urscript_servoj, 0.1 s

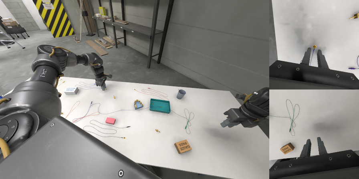R joints 112 41 -118 109 -72 11 -48, 504 -309 143, 0 0 -100, 40 -92 0, 22. L joints 96 55 -125 73 -62 12 38, 525 547 14, 0 0 -100, -96 -30 0, 22. Torso joints 726. Base. Head 26 46. Camera 123 35 603, 62 31 -72, 44 -90 0
servoj([1.9510, 0.7121, -2.0588, 1.9000, -1.2585, 0.1928, -0.8348]) # right
rq_move(203) # right
servoj([1.6764, 0.9551, -2.1820, 1.2782, -1.0822, 0.2043, 0.6553]) # left
rq_move(203) # left
set_torso([0.726])
set_base([0.000, 0.000, 0.0000])
set_head([0.4551, 0.8029])

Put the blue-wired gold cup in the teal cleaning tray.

servoj([1.9506, 0.7116, -2.0590, 1.8989, -1.2584, 0.1930, -0.8353]) # right
servoj([1.6701, 0.9533, -2.1809, 1.2753, -1.0772, 0.2021, 0.6562]) # left
set_base([0.000, 0.000, 0.0001])
